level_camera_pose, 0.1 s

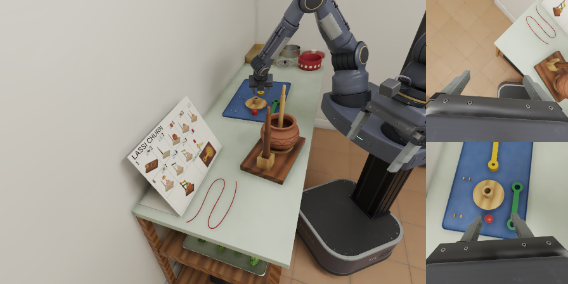R 194 621 1161, 12 84 53, 99 -4 -15, 62. L 327 398 426, -33 94 -11, -31 0 95, 110. Base. Camera 781, -6 63 78, 100 9 0
R548655540512584553599496485062 L582599357467594489469500595110 B500500500

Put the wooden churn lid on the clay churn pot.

R547663552515578561598497478062 L582600357
